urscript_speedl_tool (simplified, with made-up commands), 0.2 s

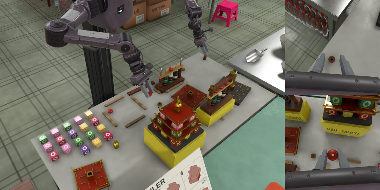R 33 820 912, 40 86 -30, -59 -1 -81, 27. L 434 929 1453, 46 87 -17, -35 0 -94, 38. Base. Camera 1812, 0 67 74, 100 0 0

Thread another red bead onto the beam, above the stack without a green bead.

right: speedl(in_tool([-0.012, -0.230, -0.032, -0.07, -0.02, 0.18]), a=5)
right: rq_move(254)
left: speedl(in_tool([0.000, -0.002, 0.002, 0.00, 0.00, 0.00]), a=5)
left: rq_move(166)
set_base([0.000, 0.000, 0.00])
